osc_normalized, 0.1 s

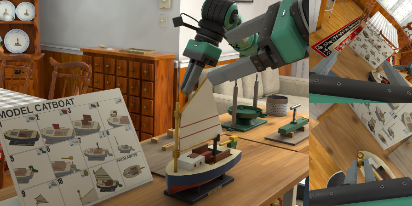R 573 -108 313, 35 20 -92, 51 -86 1, 16. L 466 319 450, 83 -36 -43, -17 -89 43, 110. Camera 450 995 527, 18 -96 -23, -98 -19 2

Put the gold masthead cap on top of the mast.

[-0.001, 0.000, -0.004, 0.000, 0.000, 0.000, 1.00, 0.002, -0.002, 0.000, 0.000, 0.000, 0.000, -1.00]
